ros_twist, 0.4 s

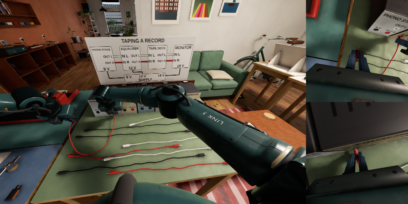R 602 104 47, 40 -3 -91, -10 -100 -2, 11. L 531 289 104, 42 -4 -91, -9 -100 0, 11. Base. Camera 112 -19 480, 77 -17 -61, -22 -98 0

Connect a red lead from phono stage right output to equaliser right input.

right_twist: {linear: {x: 0.023, y: -0.004, z: 0.003}, angular: {x: 0.00, y: 0.00, z: 0.00}}
right_gripper: {position: 0.000}
left_twist: {linear: {x: 0.000, y: 0.000, z: 0.000}, angular: {x: 0.00, y: 0.00, z: 0.00}}
left_gripper: {position: 0.000}
cmd_vel: {linear: {x: -0.001, y: 0.000}, angular: {z: 0.000}}
